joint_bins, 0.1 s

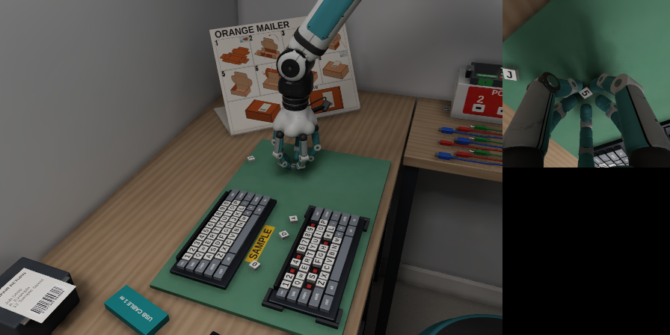R joints -7 65 82 0 33 -95, 647 72 33, 0 0 -100, -21 98 0, 28, tips 0 -22 146, 21 -7 146, 12 17 146, -13 18 146, -21 -7 146. Torso joints 865. Camera 269 909 625, 43 -71 -55, -87 -49 -4

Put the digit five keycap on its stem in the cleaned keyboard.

128 128 128 128 127 128 31 128 128 128 128 128 128 128 128 128 128 128 128 128 128 128 128
